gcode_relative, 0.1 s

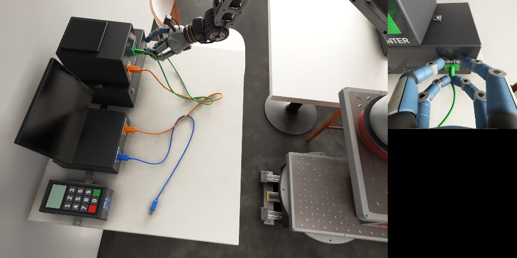R 902 -297 60, 86 3 -51, 3 -100 -1, 28, tips 18 -21 147, 18 23 146, -18 6 145, -18 -10 146. Camera 712 311 759, 1 -41 -91, -99 -11 4

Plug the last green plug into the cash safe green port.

G91 G1 X1.7 Y0.5 Z0.9 A0.0 B0.0 C0.0 S28.0
